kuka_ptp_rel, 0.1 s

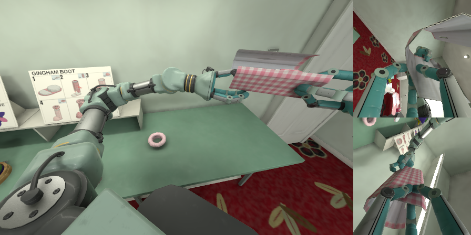R joints 73 45 -42 98 -57 71 98, 472 -89 504, -9 100 -4, -30 1 95, 0, tips 0 -6 145, 3 4 145, -10 2 146. L joints 82 52 -69 115 -49 24 -35, 491 29 459, 21 -98 0, 24 5 97, 20, tips 0 18 146, 17 -9 146, -15 -8 147. Torso joints 368. Base. Head 30 40. Camera 100 42 632, 66 38 -65, 50 -87 0

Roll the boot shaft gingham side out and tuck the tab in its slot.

R: PTP_REL {A1 0.11, A2 -0.10, A3 0.12, A4 -0.11, A5 -0.13, A6 0.13, A7 0.16}
R: GRIP(21.8)
L: PTP_REL {A1 2.50, A2 1.22, A3 -2.03, A4 1.03, A5 3.31, A6 -0.62, A7 7.01}
L: GRIP(18.8)
SET_torso({t1 -1.3})
